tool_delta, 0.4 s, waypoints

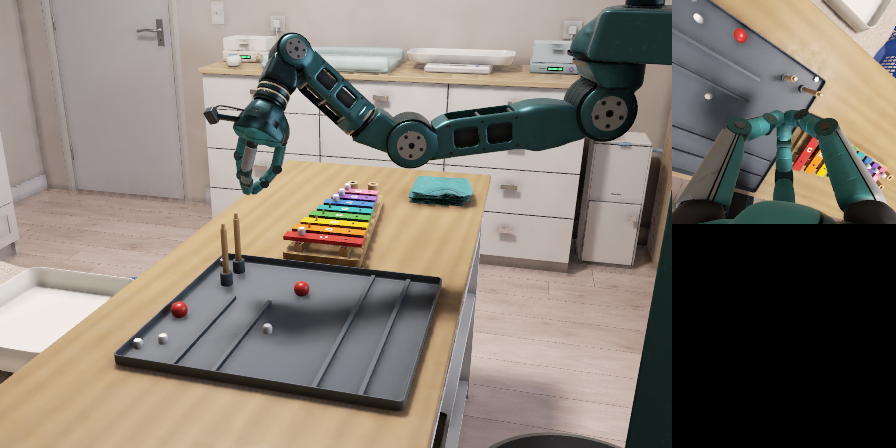R -157 374 1184, -25 96 8, 25 -2 97, 0, tips 0 -8 153, 7 4 153, -7 4 153. Base. Camera 1366, 0 35 93, 100 0 0

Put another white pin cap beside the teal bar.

R555544490533493548500t500504498i495497497m505497497 B500500500
